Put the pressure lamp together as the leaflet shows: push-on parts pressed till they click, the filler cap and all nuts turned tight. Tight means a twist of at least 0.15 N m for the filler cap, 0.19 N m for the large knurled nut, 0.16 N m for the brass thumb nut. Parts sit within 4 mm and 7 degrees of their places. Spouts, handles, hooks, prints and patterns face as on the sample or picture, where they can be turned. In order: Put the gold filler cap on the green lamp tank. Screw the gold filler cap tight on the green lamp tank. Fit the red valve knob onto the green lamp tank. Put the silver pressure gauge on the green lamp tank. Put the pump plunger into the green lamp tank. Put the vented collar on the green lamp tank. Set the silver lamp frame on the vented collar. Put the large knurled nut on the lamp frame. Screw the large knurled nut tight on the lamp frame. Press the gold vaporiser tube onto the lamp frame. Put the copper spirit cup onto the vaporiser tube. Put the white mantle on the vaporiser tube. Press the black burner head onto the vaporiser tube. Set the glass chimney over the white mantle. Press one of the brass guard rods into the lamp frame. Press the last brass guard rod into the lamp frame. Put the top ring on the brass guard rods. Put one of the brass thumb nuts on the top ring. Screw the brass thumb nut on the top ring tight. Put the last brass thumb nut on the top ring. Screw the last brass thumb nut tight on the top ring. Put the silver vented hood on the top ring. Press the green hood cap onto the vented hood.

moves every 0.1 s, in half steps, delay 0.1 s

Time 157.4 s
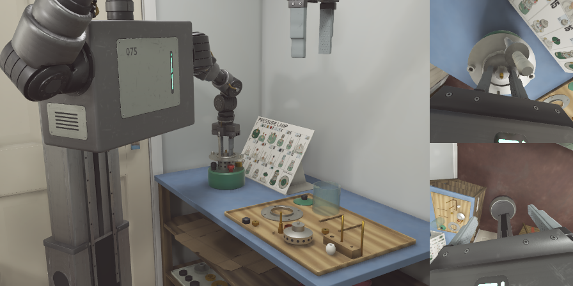C513 R538514448500600500448500415110e473449450 L507630732500600500590500456035e483532682

L499498499500394500500
L500500500500394500500
L500500500500400500496
L500500500500434500500
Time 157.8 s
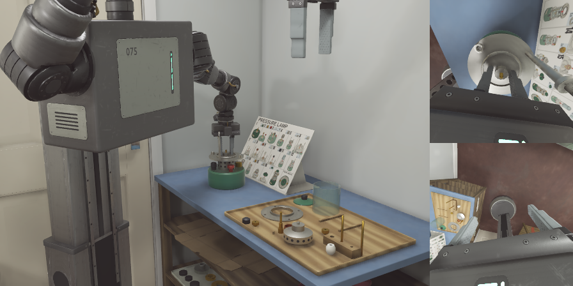C513 R538514448500600500448500415110e473449450 L507630732500600500596500529035e483536681

L499500499500478500500
L499500499500536500496
L500500500500582500500e503490503
L500498500500604500496
